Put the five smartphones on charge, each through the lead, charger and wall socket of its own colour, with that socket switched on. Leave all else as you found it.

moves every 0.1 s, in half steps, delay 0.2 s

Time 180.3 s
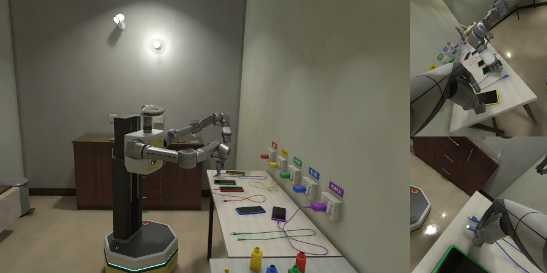C511 R531659732500600497490503599000t519545623i520560624m507547574r489544566e478607643 L545617787502600492480509598000t518461622i519436624m507453580r489456571e481597872

Rt502517491i501483489
Rt502518491i501482489m500500499
R497496500t502519491 L496498498503498500500
R499484499500508500500t502519490i502481488 L497498497510492502500
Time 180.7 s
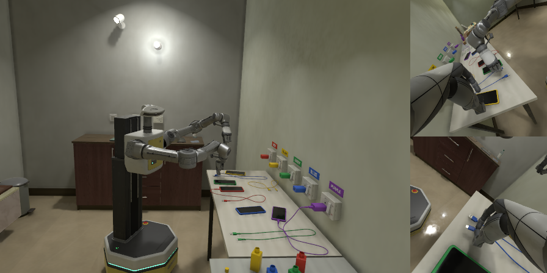C511 R531659732500600497490503599000t519545623i521560624m507547573r489545565e478607643 L545617787502600492480509598000t518461622i519436624m507453580r489456571e481597872

R499468496500520503500t503520489r500500499e496472493 L499496496518484505500
R502462490498542504500t503521489i503480487m500500499 L499496493531474510500
R505462488500564506500t503522488i503479486 L499498490540464515500
R506464486501576507500t503522488 L502498490546458521500
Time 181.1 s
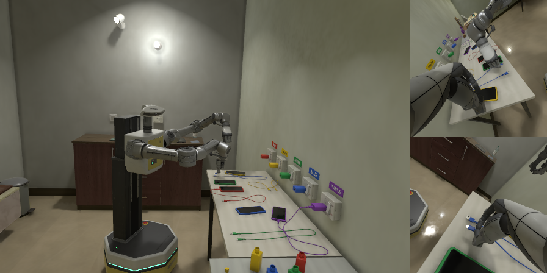C511 R532654731497600497506503600000t519545623i520560624m507547572r489545564e477601641 L545617787497600505469495595000t518461622i519436624m507453580r489456571e485596868

R506462486502580509500t503523487 L505498490544456525500
R505460485504580507500t503524487i504478485m500500499 L505500493537462523500
R504462486505580506500t504524486i505477484r500500499e481450485 L502500496529472520500e544486450
R504462486505582506500t504525486 L497498497518484511500
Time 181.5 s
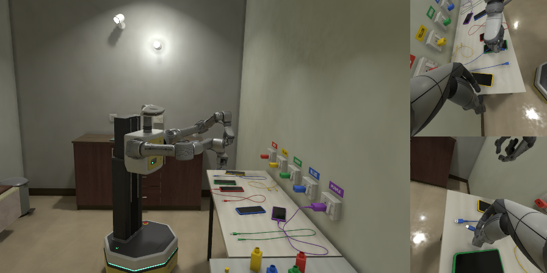C511 R533647728491600501559505581000t519545623i520560623m507547572r489545564e473590634 L545617787475592530447461576000t518461622i519436624m507453580r489456571e498594856

R504460486507582507500t504526485i505476483
R504460486508582506500t504526485m500501499
R502462485508582503500t504527484i506475482r500501499
R502464485508582503500t504528484i506474481
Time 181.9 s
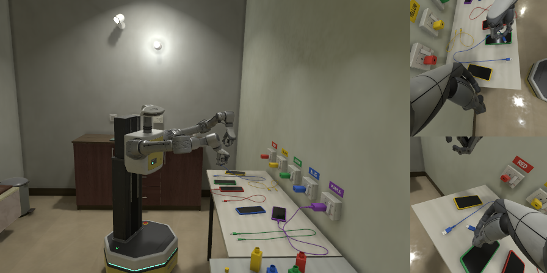C511 R534639725490599512594506534000t519545623i519559623m507548571r489545563e470582633 L545617787468588535444453568000t518461622i519436624m507453580r489456571e500593853

R502464485508580503500t504528483
R501462486508580500500t504529483i506473480e507462534
R501462486507582499500t504529482i506473479m500500499
R501462486507582499500t505530482i507472479
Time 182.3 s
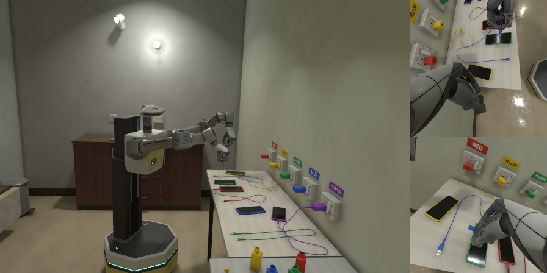C511 R536631723499597523597507476000t519545623i519559623m507548570r489546562e470576637 L545617787468588535444453568000t518461622i519436624m507453580r489456571e500593853

R499464487507580499500t505531481i507472478
R499464487506580497500t505531480i507471477r499500499e513466559
R501464489504580496500t505532480e512466564
R500468492504570496500t505532479i507470476m500500499e511474557
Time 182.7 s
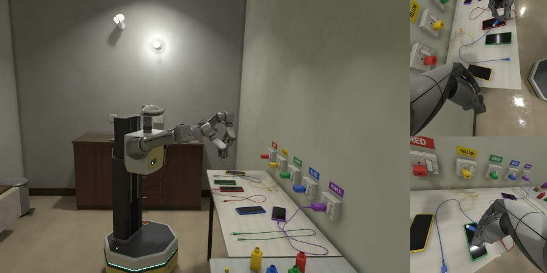C511 R537623720515596525567509426000t519545623i519560623m507548569r489546562e472568646 L545617787468588535444453568000t518461622i519436624m507453580r489456571e501593853

R497476494503554497500t505533479e510482550
R496486496501530499500t505533479i507469475r500501499
Rt505533479
Rt505533478
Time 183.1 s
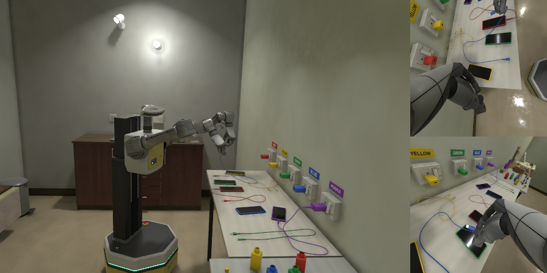C511 R538618718527594519534510406000t519545623i520560623m507548568r488546561e473563655 L545617787468588535444453568000t518461622i519436624m507453580r489456571e501593853

R499500499499500501500t505533478
Rt505533478
Rt505533478
R496498498t505533478
